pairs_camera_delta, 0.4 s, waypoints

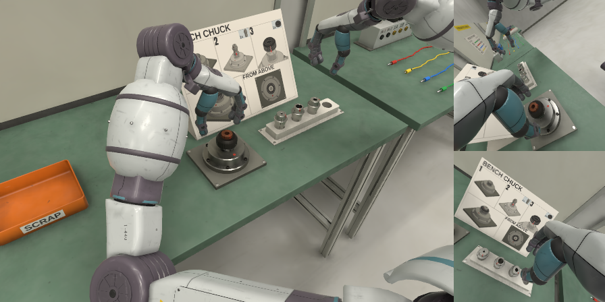R 279 -248 931, -3 72 69, -56 -59 58, 45, tips 21 26 153, 30 91 155, 6 91 154. L -17 -71 823, -3 72 69, -83 37 -42, 74, tips 21 -11 153, 30 -105 155, 6 -106 154. Camera 669, 3 -72 -69

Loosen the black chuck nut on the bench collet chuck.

R: position x=+0 y=+0 z=+1 grip=+1 thumb thumb_x=+0 thumb_y=+0 thumb_z=+0 index index_x=+0 index_y=+0 index_z=+0 middle middle_x=+0 middle_y=+0 middle_z=+0 | L: position x=+13 y=+4 z=+30 rotation rx=-0.1 ry=+1.8 rz=+1.7 thumb thumb_x=+0 thumb_y=+0 thumb_z=+0 index index_x=+0 index_y=+0 index_z=+0 middle middle_x=+0 middle_y=+0 middle_z=+0
